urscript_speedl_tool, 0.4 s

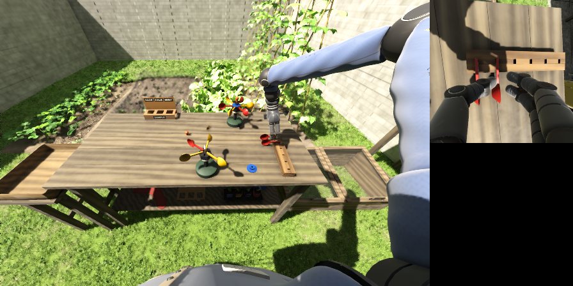R 363 594 671, 23 95 -21, -14 -19 -97, 18, tips 0 -21 177, 15 20 178, -15 20 178. Base. Camera 1508, 0 70 72, 100 0 0

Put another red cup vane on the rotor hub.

speedl(in_tool([-0.011, -0.004, 0.032, 0.00, 0.00, -0.02]), a=5)
rq_move(224)
set_thumb([0.000, 0.000, 0.000])
set_index([0.000, 0.000, 0.000])
set_middle([0.000, 0.000, 0.000])
set_base([0.000, 0.000, 0.000])
